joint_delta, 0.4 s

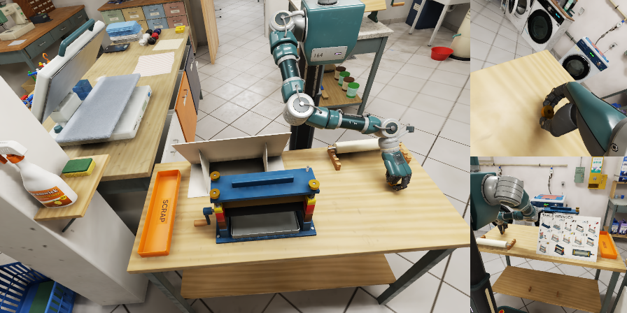R joints 56 -3 -96 76 19 -66 76, 486 236 843, 3 1 -100, 94 35 3, 22, tips 16 28 124, 24 65 125, 6 66 125, -10 42 58, -21 41 52. Torso joints 796. Base. Camera 1090 -277 1630, -70 -10 -71, -4 99 -10

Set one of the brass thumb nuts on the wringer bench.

R482500512491483504491485t500505499i500499500m500497499r500500500l500500500 B500500500
